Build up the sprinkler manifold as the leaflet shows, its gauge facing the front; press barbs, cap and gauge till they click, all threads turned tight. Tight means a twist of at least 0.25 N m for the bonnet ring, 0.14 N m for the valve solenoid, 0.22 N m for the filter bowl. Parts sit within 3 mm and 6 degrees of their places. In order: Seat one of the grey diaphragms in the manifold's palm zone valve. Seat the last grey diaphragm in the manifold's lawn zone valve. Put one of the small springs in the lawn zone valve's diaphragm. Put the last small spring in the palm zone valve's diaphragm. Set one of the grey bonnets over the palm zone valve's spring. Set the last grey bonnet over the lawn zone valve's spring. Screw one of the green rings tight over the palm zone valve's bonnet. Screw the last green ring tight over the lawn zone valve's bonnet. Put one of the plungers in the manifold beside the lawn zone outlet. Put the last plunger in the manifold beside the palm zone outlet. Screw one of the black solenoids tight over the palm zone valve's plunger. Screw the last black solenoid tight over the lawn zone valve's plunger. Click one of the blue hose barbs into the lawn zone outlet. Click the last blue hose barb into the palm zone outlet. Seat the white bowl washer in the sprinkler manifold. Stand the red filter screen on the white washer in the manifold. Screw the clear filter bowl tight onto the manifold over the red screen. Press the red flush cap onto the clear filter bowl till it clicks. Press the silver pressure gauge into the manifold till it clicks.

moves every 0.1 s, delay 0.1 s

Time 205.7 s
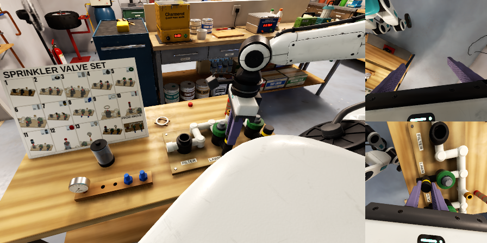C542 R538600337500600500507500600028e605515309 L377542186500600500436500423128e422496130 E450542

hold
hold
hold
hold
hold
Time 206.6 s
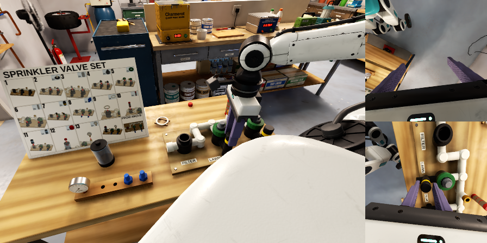C542 R538600337500600500480500598039e606516309 L377542186500600500436500423128e422496130 E450542

R500500500500442500500e503507500
R500500500500442499500
R501500500500442499500
R500500500500442500500
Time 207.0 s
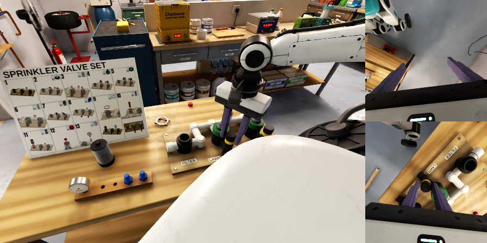C542 R538600337500600500417500556039e606518310 L377542186500600500436500423128e422496130 E450542

R500500500500442500500
R500500500500442500500e501507501
R500500500500442499500
R500500500500442499500
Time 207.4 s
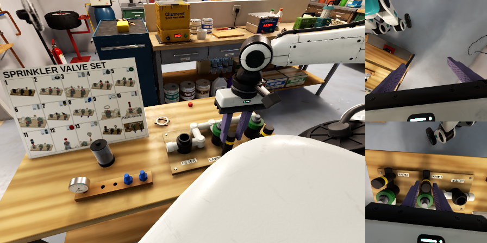C542 R538600337500600500404500471039e607519309 L377542186500600500436500423128e422496130 E450542

R500500500500442500500
R500500500500442500500
R500500500500442499500e501506502
R500501500500442499500
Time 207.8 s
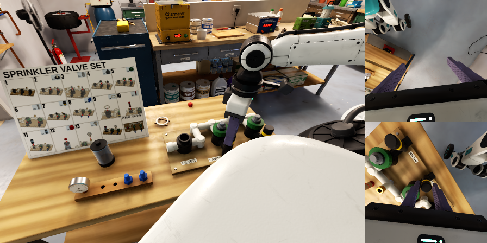C542 R538600337500600500473500404039e607521310 L377542186500600500436500423128e422496130 E450542

R501500500500442500500
R500500500500443500500
R500500500500443500500e500505501
R500500500500442500500
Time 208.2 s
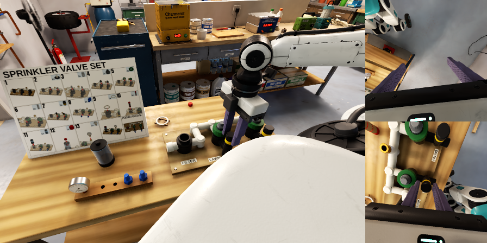C542 R538600337500600500557500418039e607523310 L377542186500600500436500423128e422496130 E450542

R500500500500442500500
R500500500500442499500
R500500500500442500500e499506502
R500500500500442500500
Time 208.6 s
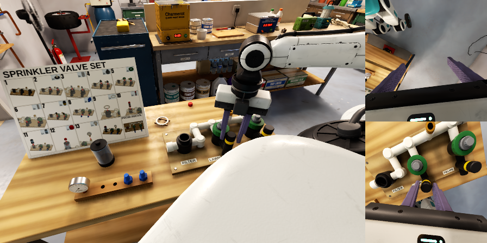C542 R538600337500600500598500482039e607523310 L377542186500600500436500423128e422496130 E450542

R500500500500442500500
R500500500500442500500
R500500500500446500500
R500500500500467500500
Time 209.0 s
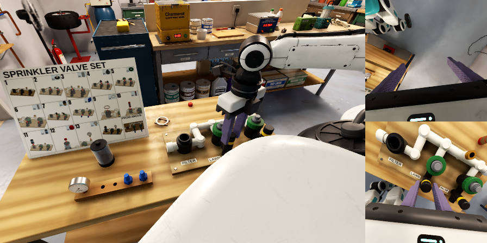C542 R538600337500600500569500573039e608525310 L377542186500600500436500423128e422496130 E450542

R500500500500489500500
hold
R500500500500500500500
hold
R500500500500500500461
hold
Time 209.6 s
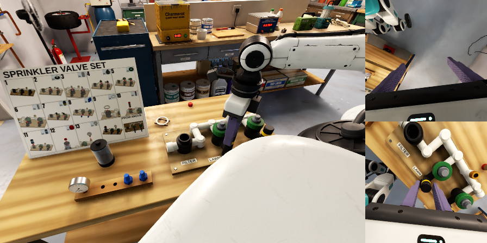C542 R538600337500600500553500585039e608525310 L377542186500600500436500423128e422496130 E450542

hold
hold
hold
hold
R500500500500504500500
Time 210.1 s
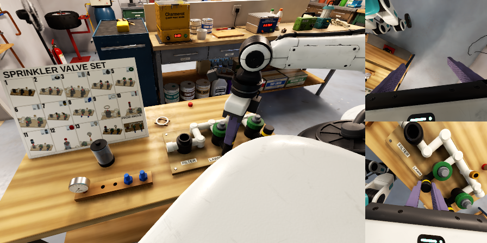C542 R538600337500600500553500585028e608525310 L377542186500600500436500423128e422496130 E450542

R500500500500525500500e499501501
R500500500500547500500
R500500500500556500500
R500500500500557500500e500499500
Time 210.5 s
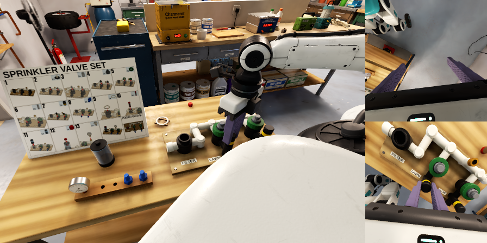C542 R538600337500600500580500560028e608525310 L377542186500600500436500423128e422496130 E450542

R500500500500558500500
R500500500500558500500
R500500500500558500500
R500500500500558500500e500499500
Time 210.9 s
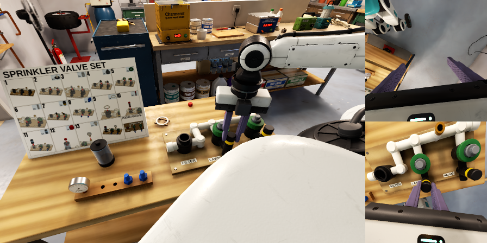C542 R538600337500600500594500465028e607523310 L377542186500600500436500423128e422496130 E450542

R500500500501557500500
R500500500501557500500
R500500500501558500500
R500500500501558500500e499500500
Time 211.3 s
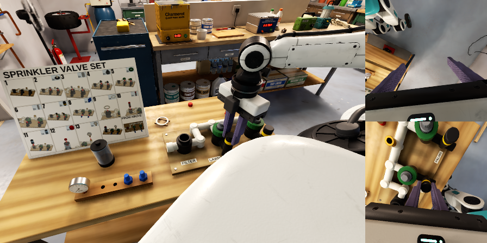C542 R538601337500600500543500410028e607522310 L377542186500600500436500423128e422496130 E450542

R500500501501558500500
R500500501501558500500
R500500501501558500500
R500500501501558500500
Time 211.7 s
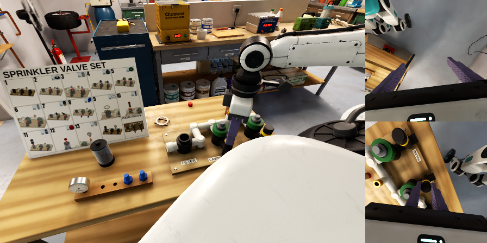C542 R538601337500600500457500410028e607521310 L377542186500600500436500423128e422496130 E450542

R500500501501558500500e499499500
R500500501501558499500
R500500501500557499500
R500500501500557499500
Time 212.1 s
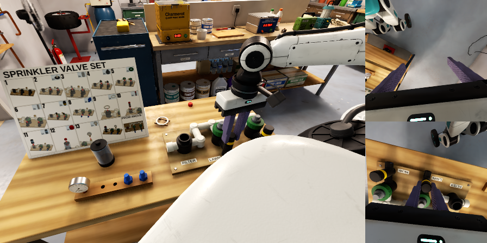C542 R538601337500600500401500487028e606519310 L377542186500600500436500423128e422496130 E450542

R500500501500558499500
R500500501500558499500e500498501
R500500501500558499500
R500500501500558500500
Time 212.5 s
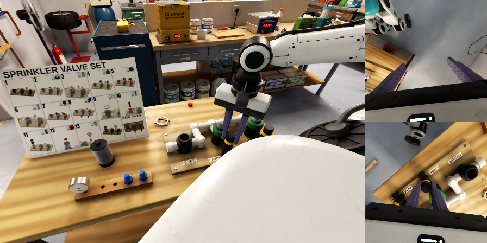C542 R538601337500600500420500560028e606518309 L377542186500600500436500423128e422496130 E450542

R500500501500558500500
R500500501500554500500
R500500501500533500500e499500501
R500500501500511500500
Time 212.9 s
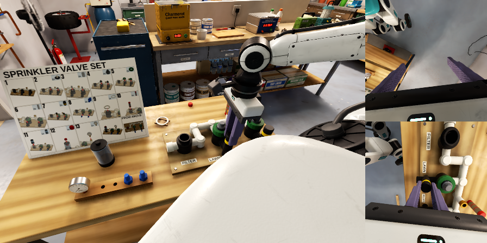C542 R538601337500600500500500600028e605515309 L377542186500600500436500423128e422496130 E450542

hold
hold
R500500501500500500510
hold
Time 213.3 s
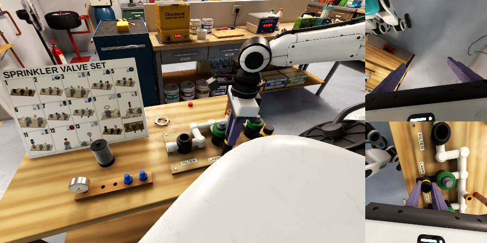C542 R538601337500600500504500600028e606516309 L377542186500600500436500423128e422496130 E450542

hold
R500500500
R500500499500486500500
R500500499500463500500
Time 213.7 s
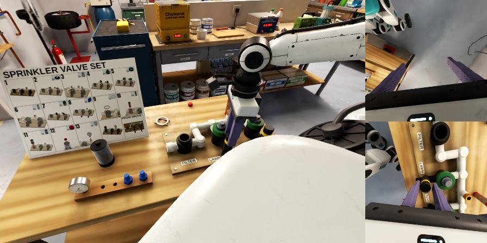C542 R538601337500600500496500600038e606516309 L377542186500600500436500423128e422496130 E450542

R500500499500448499500
R500500500500443499500
R500500500499442500500e502507501
R501500500499442500500
